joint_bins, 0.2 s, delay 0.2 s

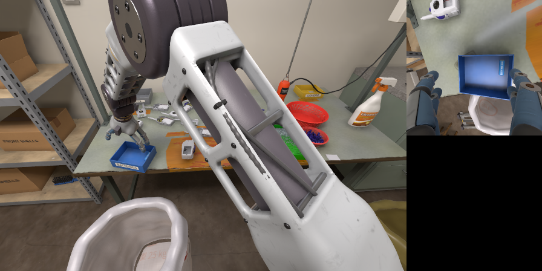R joints -38 47 84 2 31 144, 867 456 114, 24 21 -95, -26 -93 -27, 126, tips 18 -74 147, 18 74 147, -18 74 147, -18 -74 147. Torso joints 365. Camera 312 185 604, 75 -5 -65, -6 -100 0

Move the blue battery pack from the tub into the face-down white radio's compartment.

133 141 114 141 140 114 255 128 128 128 128 128 128 128 128 128 128 128 128 128
